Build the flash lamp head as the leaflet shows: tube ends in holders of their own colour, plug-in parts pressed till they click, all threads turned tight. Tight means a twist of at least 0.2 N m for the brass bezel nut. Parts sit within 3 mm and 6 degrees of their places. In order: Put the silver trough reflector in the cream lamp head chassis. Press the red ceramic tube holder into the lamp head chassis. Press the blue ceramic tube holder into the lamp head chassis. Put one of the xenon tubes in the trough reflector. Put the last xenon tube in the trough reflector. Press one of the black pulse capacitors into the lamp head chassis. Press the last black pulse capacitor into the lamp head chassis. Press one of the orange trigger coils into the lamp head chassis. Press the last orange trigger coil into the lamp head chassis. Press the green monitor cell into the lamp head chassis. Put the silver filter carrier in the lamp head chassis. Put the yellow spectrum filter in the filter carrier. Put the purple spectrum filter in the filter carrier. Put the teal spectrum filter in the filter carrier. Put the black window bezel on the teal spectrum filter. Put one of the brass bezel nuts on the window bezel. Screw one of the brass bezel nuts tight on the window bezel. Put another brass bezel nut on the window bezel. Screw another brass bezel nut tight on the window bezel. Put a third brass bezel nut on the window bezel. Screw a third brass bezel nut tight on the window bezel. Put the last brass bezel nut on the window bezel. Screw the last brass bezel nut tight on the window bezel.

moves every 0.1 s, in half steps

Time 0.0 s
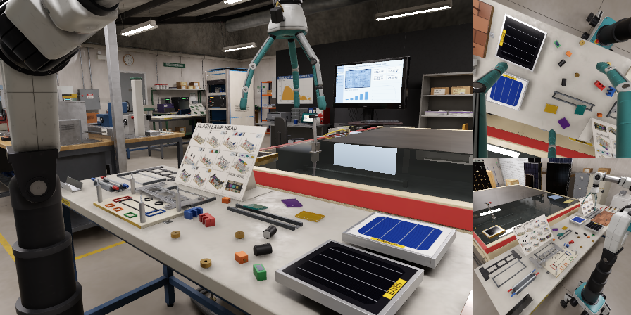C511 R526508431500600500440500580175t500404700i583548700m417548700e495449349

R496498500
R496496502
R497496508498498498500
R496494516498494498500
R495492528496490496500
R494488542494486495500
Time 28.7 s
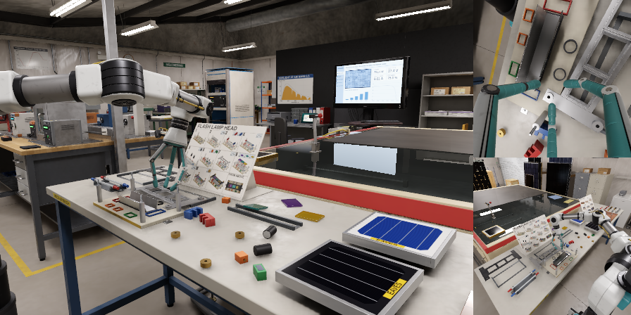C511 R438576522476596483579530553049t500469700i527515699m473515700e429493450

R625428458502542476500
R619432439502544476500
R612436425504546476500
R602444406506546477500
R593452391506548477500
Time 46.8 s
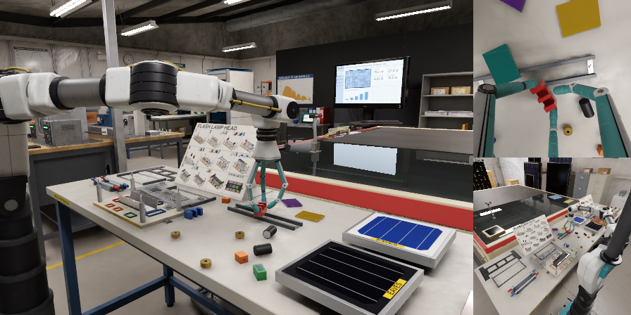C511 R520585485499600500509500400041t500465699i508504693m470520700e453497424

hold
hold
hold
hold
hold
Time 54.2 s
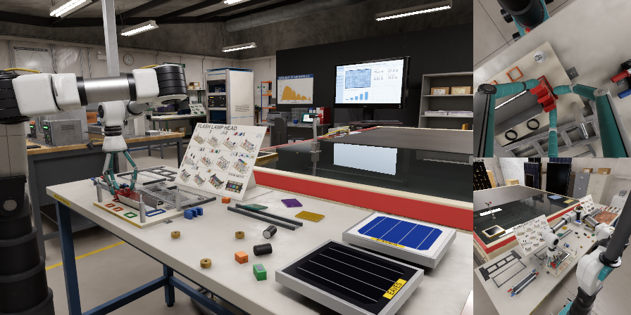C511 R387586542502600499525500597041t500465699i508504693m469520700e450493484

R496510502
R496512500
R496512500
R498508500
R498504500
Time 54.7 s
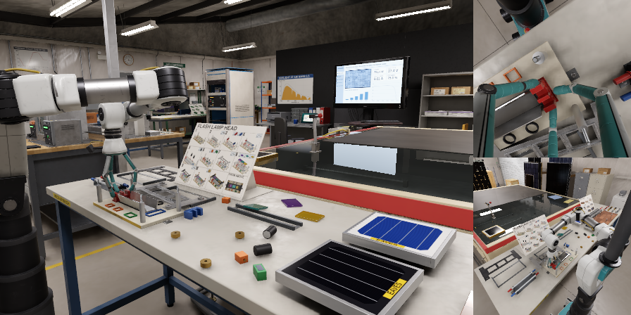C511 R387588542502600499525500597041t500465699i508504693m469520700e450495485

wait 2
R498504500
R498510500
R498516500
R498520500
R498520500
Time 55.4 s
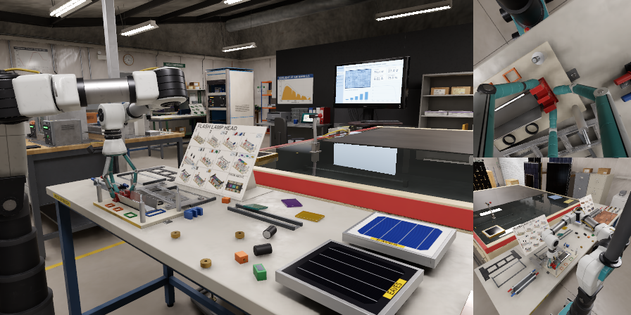C511 R387589542502600499525500597041t500466699i508504693m469520699e449495485

hold
R498508500m523484494
R498500500
R498494500
R498490502
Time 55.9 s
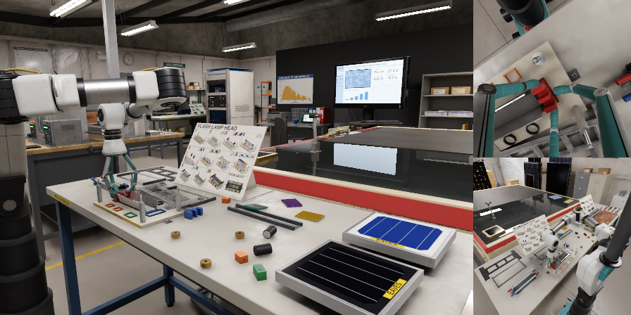C511 R387589541502600499526501597040t500467698i508504693m471522699e449495485

R498490502
Rm521481495
hold
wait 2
Rt500509498m511490497
Rt500501500m500501500
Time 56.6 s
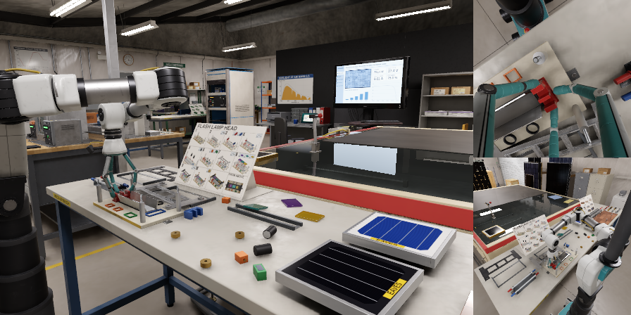C511 R387589542502600500526500597041t500466699i508504693m470522700e450495484

Rt500499500i501501500m499501500
Rt500499500i502501500m499501500
Rt500499500i503502501m498501500
Rt500498500m498501500
Rt500491500i515508503m492502500
Rt500490500i522513504m493500500
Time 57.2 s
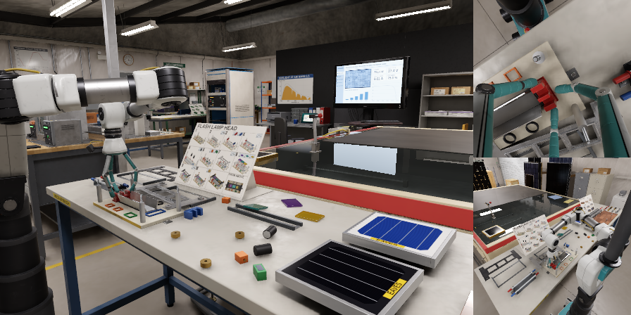C511 R387588542502600499525500597051t500461699i513507695m467524700e450495484

Rt500493500i522513504m496498500
Rt500500501m501497500
Rt500504500i506504501
hold
Rt500502500i502501501
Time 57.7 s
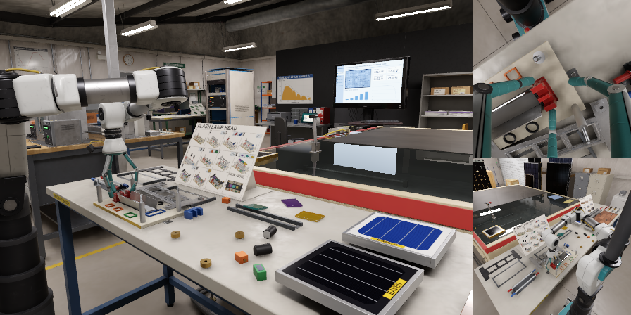C511 R387588542502600499525500597072t500457699i536521699m464522700e450495484

hold
hold
R498478500500502500500
R500458496502506500500t500497500i502501500m497501500e502472484
R508438483504520502500t500496500i503502500
R515430467505538507500t500497500m497501500
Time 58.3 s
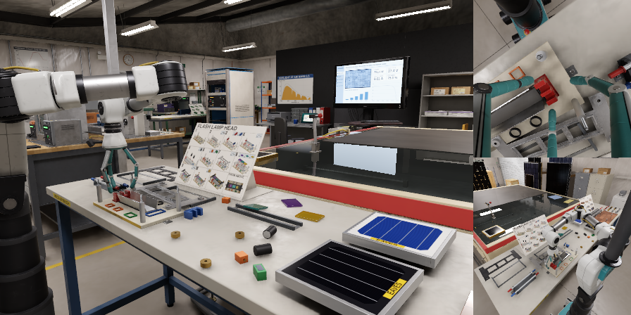C511 R387583541501600500529499596076t500455700i538522700m462522700e450491482

R527434448507560511500
R539442435507576515500
R543456428506588519500
R548466424506594521500e517504331
R549474427504596522500e505508332
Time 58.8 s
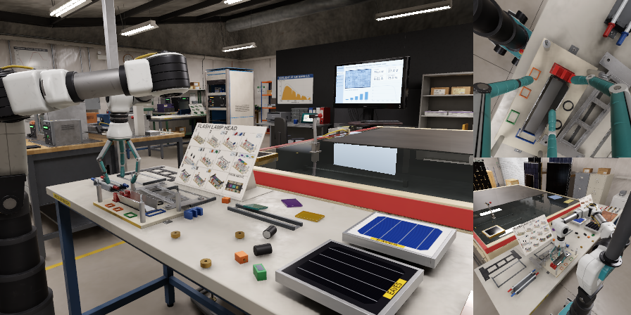C511 R395573530493600507571501570079t500454700i540523700m461523700e455489457

R551478429502596522500
R551482435499594526500
R554484437497594528500
R556488439495594530500
R558490441493594529500e458524355
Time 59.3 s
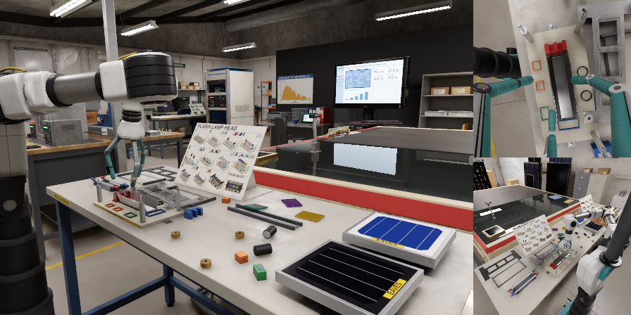C511 R407569516481597516598519505079t500454700i540523700m461523700e453493425

R560492444493592531500e451524365
R561494448491592533500e448522376
R563496450488590535500e447520388
R565498452486590537500
R567496456484588539500
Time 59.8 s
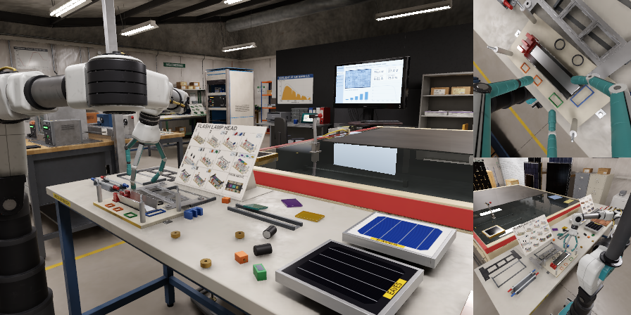C511 R419568506471592524575538446079t500454700i540523700m461523700e444497401

R566498458482588540500
R568500461480586542500
R570502465478586544500
R572502467478584544500
R573502471475584546500
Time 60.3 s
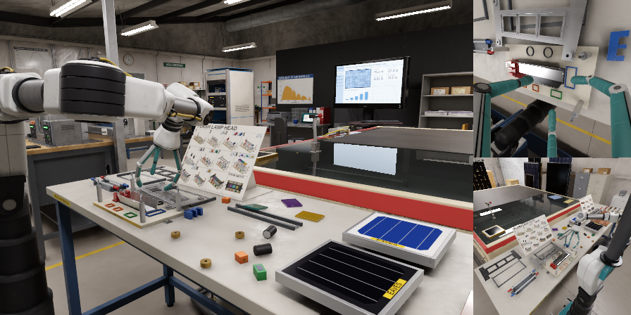C511 R433568499460586532517542411079t500454700i540523700m461523700e437500391

R575504473473582548500
R575504475471580549500
R578506480471578549500
R578508484469576551500
R580510486467576553500e518504522
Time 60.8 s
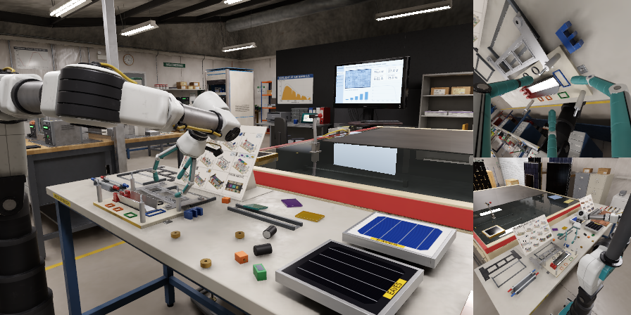C511 R448569495451578540456518412079t500454700i540523700m461523700e436502390

R579514490464574555500e521500528
R579516494462572555500
R577520498465568553500
R566526503467558549500
R552532505472548541500
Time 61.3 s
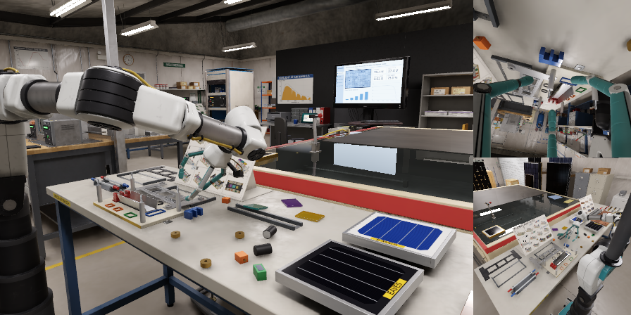C511 R463572495444568547422475443079t500454700i540523700m461523700e441503397

R531538509479534528500
R513538511486520517500
R499526508493510507500
R495514506
hold
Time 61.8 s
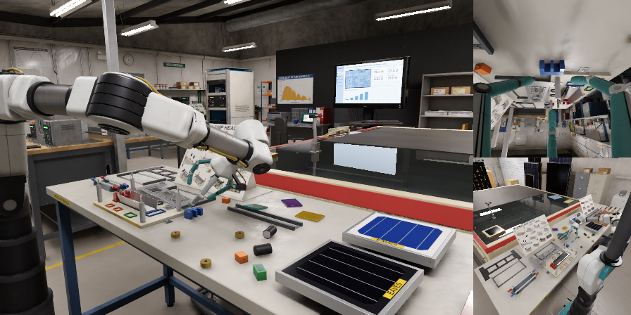C511 R466578496442566548419462455079t500454700i540523700m461523700e444505402

hold
hold
R494504503
R491512505
R487524509
R483534512
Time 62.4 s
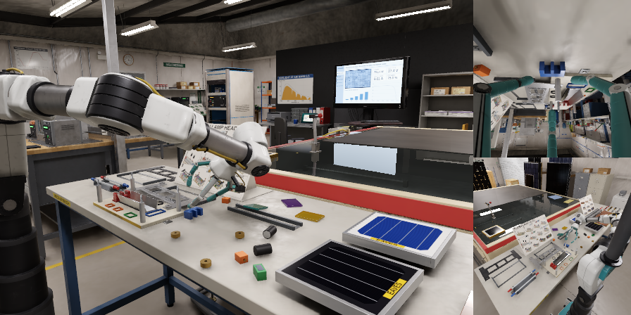C511 R466580497443566548419463455079t500454700i540523700m461523700e444506402

R480542516
R478544516
R481538512
R485528509
R489516505
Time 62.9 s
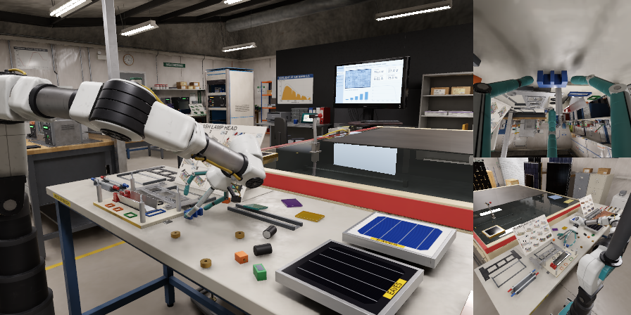C511 R462589500442566548419462455079t500454700i540523700m461523700e445509404

hold
hold
Rt500503500i498498500m503498500
Rt500508500i493495500m504497500
Rt500505500i496497500m504497500
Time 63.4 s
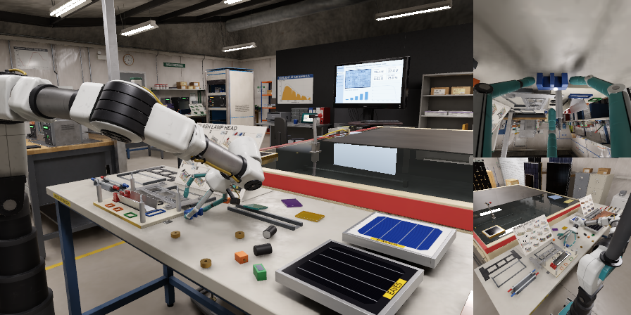C511 R462590500443566548419463455070t500459700i536520700m463521700e445509404

Rt500505500i495498500m505497500
R498498500t500504500i496498500m505498500
Rt500504499i495498499m504498499
Rt500505499i494496499m505498499
Rt500505499i493495499m505497499
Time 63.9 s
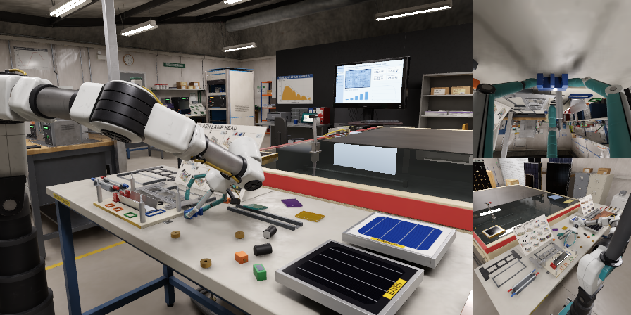C511 R462590500443566548419463455061t500463699i532520700m469518699e445509404

hold
hold
Ri496494499
hold
hold
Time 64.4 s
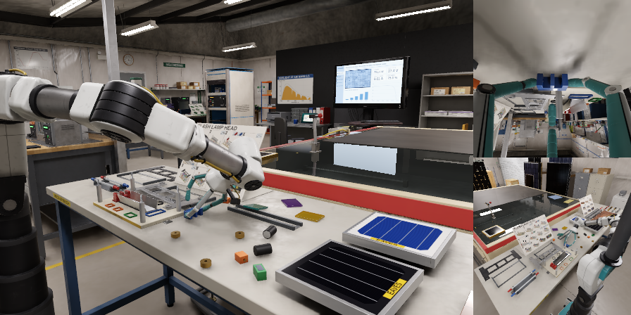C511 R462590500443566548419463455058t500463699i532520700m473516699e445509404

R498488502496502496500
R498478502493502491500
R500470500482500478500
R500468500471498467500e499456494
R502470500460498454500e502446500
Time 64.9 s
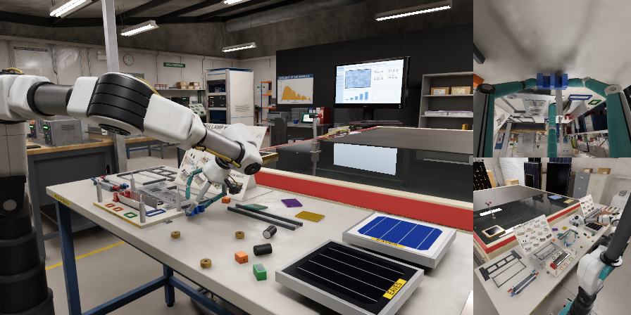C511 R463587499451577541415468458058t500463699i532520700m473516699e444505403

R504474502453498447500e509442513
R504480502450498441500e512442523
R506488503448498439500
R506496503448498439500
R506502503448498441500
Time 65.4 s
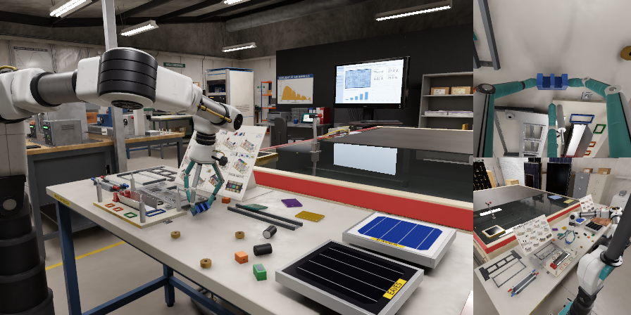C511 R466586498483598513407489464058t500463699i532520700m473516699e447494408

R506510503449498443500
R506516503455498447500e529456593
R504520502468498461500i496493499
R502520500478498474500
R498516502
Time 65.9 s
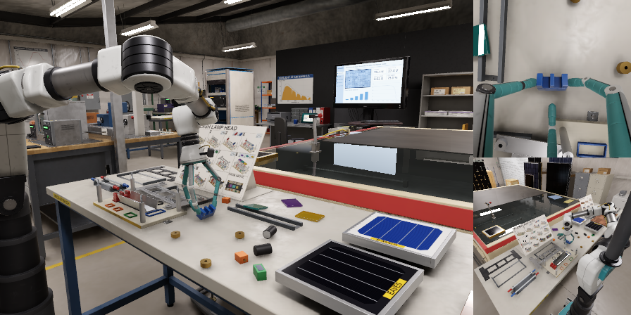C511 R470590496516598485408510463058t500463699i532519700m473516699e452486424

R492512503
R489506507
R487504509
R487502509
R487504509t500504500i497495499
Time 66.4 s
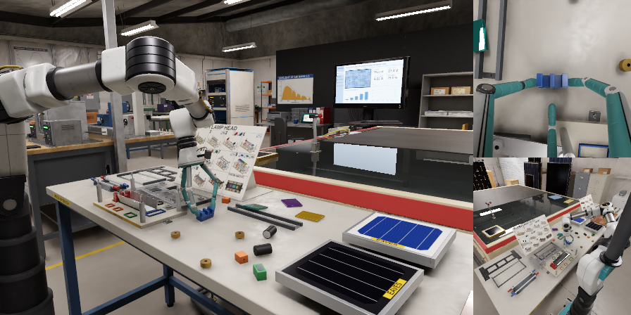C511 R468592497518597484408510463058t500463699i532519700m473516699e453486427

Rt500501500i499498500
Rt500499500i501500500
R496500502t500499500i501501500m499501500
Rt500498500i502501500m498501500
Rt500497500i502501500m497502500
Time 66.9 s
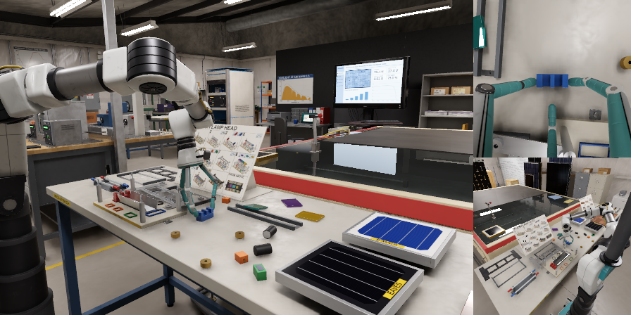C511 R467593498517597484408510463061t500461699i534521700m472516699e453486428

Rt500496500i504502500m496502500
Ri502501500m494503500
Rt500499500m494503501
Rm495503501
Rt500498500i502500500m496503501
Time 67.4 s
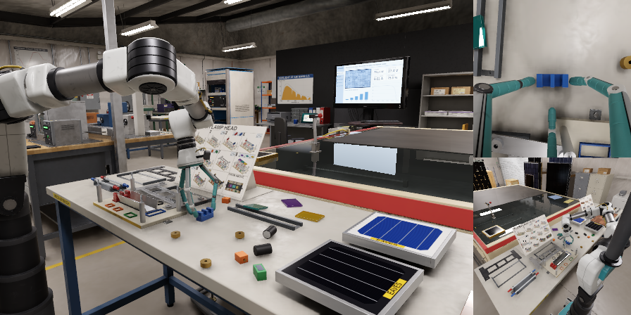C511 R467593498517597484408510463071t500458699i536522700m464521700e453486428

R498496500506502505500t500496500i504501500m495503500
R500494498511502511500
R503492494518504520500
R505492492524504524500
R505492492524504524500
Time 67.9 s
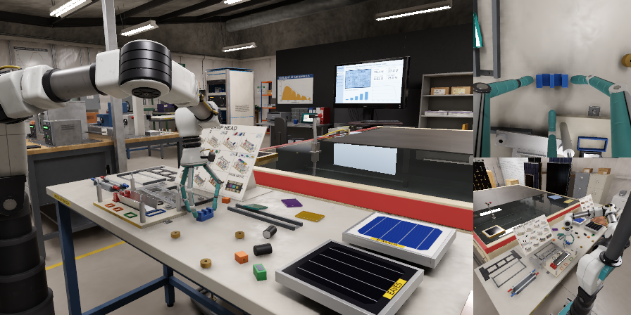C511 R467592498509599491407505465079t500454699i540523700m460523700e452489421

R505494494520502518500
R502494496513500511500
hold
hold
hold
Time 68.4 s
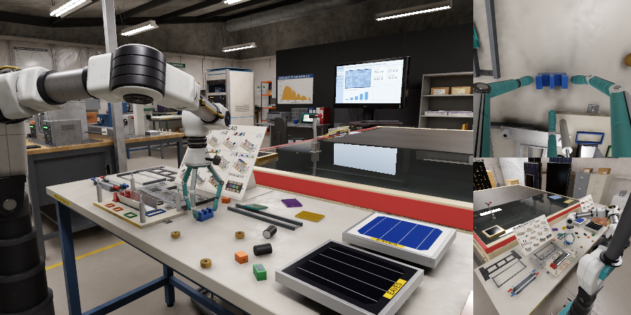C511 R468592498500600500406500466079t500454699i540523700m460523700e450491415

hold
hold
R498498500500496500500
hold
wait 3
Rt500506500i495497500m505497500
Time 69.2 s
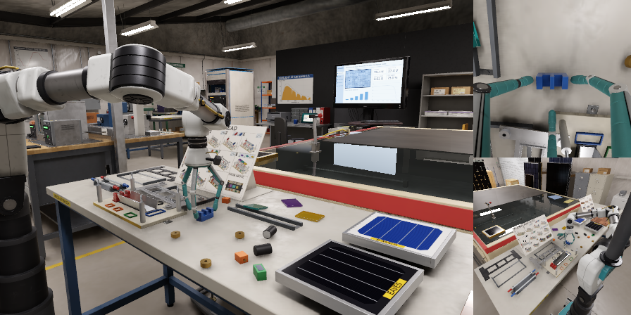C511 R468592498500600500407500464079t500454699i540523700m460523700e450491415

Rt500511500i490495500m510494500
Rt500504499i495497499m505497499
Rt500509499i488493498m512493498
Rt500500501i500499500m502499500
R498496500t500505500i495497500m505497500
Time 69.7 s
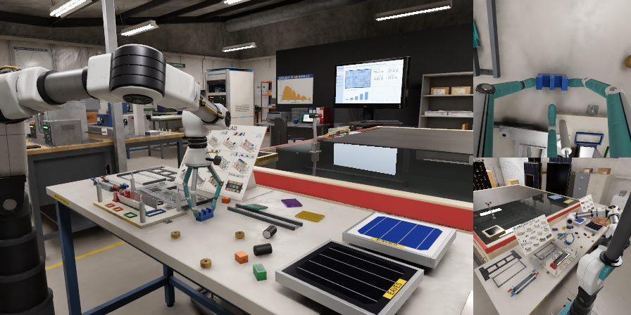C511 R468592498500600500407500464058t500462699i531520699m472516698e450491415

Rt500511498i488491497m509495498
Rt500517496i479486494m518489495
Ri481485495m515491496
Ri486483496m507496498
Rt500510499i494483498m496502502
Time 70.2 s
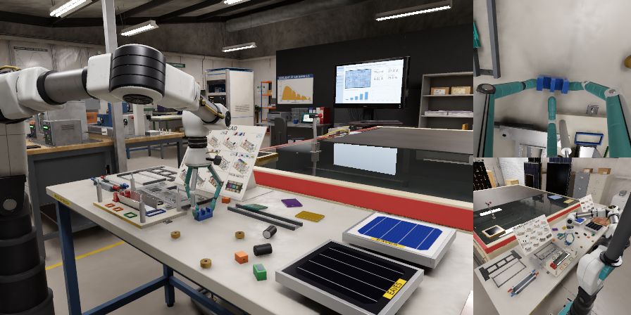C511 R468592497500600500407500464043t500465699i526523699m488507695e450491415

Rt500508499i498485499m492505503
Rt500506500i499488499m491506503
Rt500506500i498491499m492505502
R498494500t500507499i495491499m496502501
R496478500t500512498i487487497m505497499
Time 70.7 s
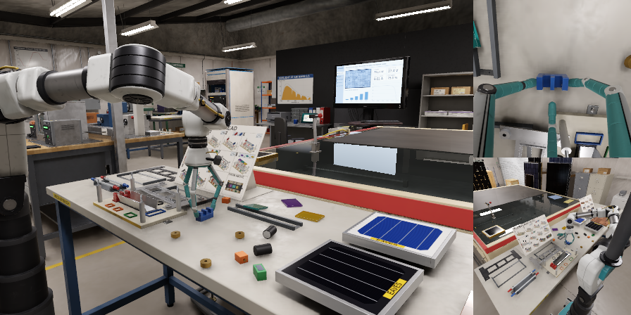C511 R468591497500600500407500464054t500464700i531520700m477513698e450491415

R494456497t500518496i479482494m514492496
R483428486t500518496i477481493m515491495e485480470
R469406473t500518496i480480493e476476455
R440400452i483477493m503498499e463482428
R414406439i485475493e454492415
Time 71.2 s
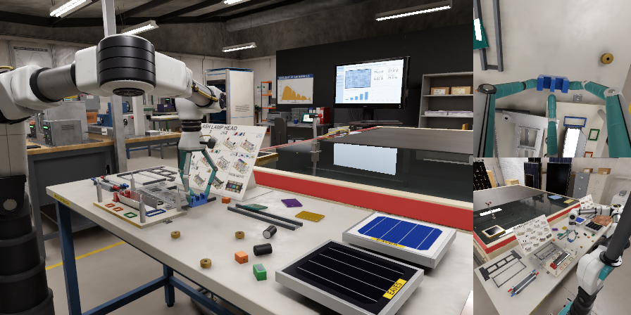C511 R463577493500600501407500464039t500465699i527522699m492504694e446488408

R389422443
R377440460
R376462496
R380482532i485475493
R391508568e535470570
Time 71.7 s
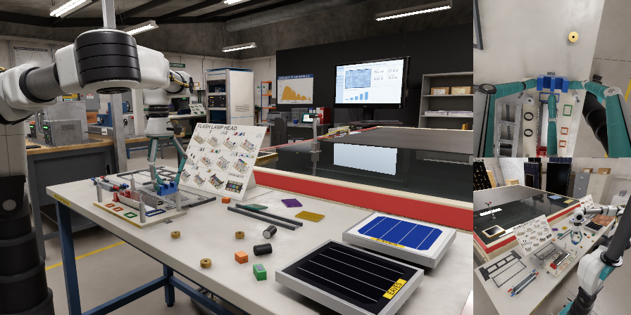C511 R440567489501600501407501464040t500465699i527521699m492505694e441487399

R403532587i486475494
R427558583
R449574565
R470576539
R484566519502502500500
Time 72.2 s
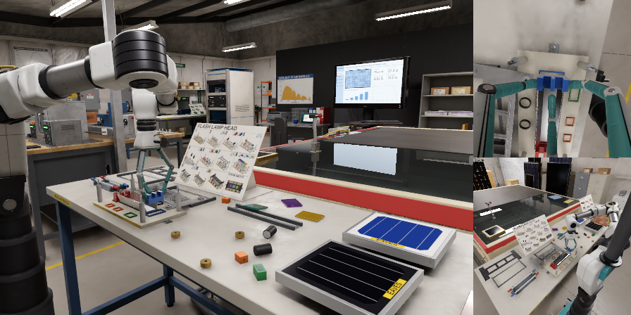C511 R428580502500600499407500464040t500465699i528521700m492505694e450484419

R493542507t499518496i486475493
R496520502
hold
hold
hold
R498506502500504500500
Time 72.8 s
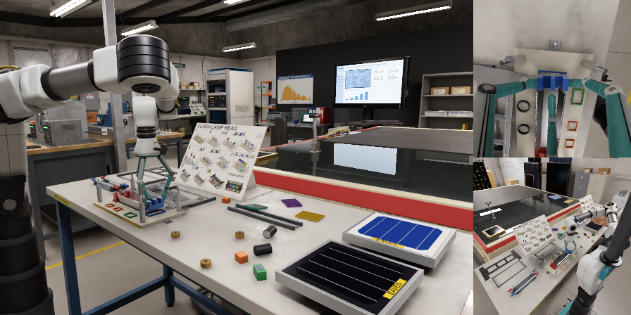C511 R428584503500600500406500465041t500465699i531520700m492505694e451486421

R500512504498510502500e502500504
R499512506
R500508504
R498506504500504500500
R496508502
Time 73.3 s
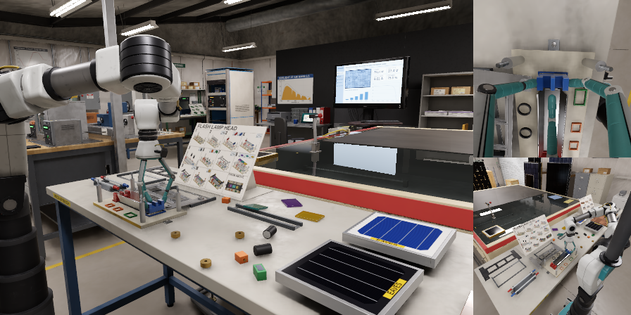C511 R428586503499600499405499469041t500465699i531520700m492505694e452486423

R496512500
R498512500
R498508500
hold
hold
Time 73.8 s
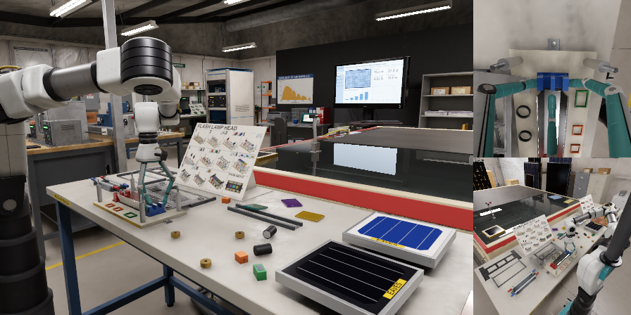C511 R428588503499600500405499470041t500465699i531520700m492505694e452487423

R496504502
R496508500
R496514500
R498518500
R498518500
